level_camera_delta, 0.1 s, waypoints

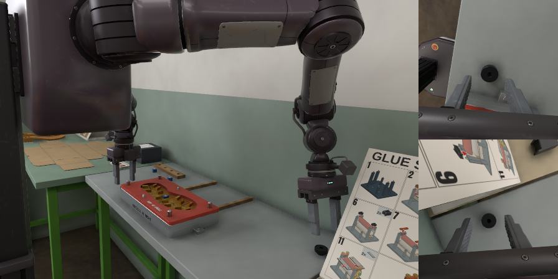R 285 327 655, 9 97 -22, -92 0 -38, 50. L -294 354 1039, 0 100 0, 67 0 74, 51. Base. Camera 399, 1 19 98, 100 -3 0

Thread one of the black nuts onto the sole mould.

R500500500500501500500 L497520505501491499500 B500501500
